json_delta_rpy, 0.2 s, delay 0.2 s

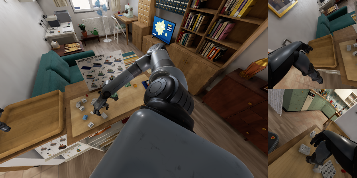R 451 -193 71, 0 0 -100, 29 96 0, 46, tips 17 15 123, 26 78 125, 6 78 124, -13 40 67. L 597 108 362, 0 0 -100, -100 0 0, 96, tips 17 13 122, 29 -106 123, 6 -107 125, -18 -107 121. Base. Head -58 51. Camera 92 -64 707, 34 -53 -78, -85 -53 0

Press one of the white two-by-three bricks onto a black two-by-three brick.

{"right": {"position": {"x": -0.2, "y": 0.7, "z": -0.4}, "rotation": {"roll": 0.1, "pitch": 0.1, "yaw": 0.1}, "grip": 0.49}}
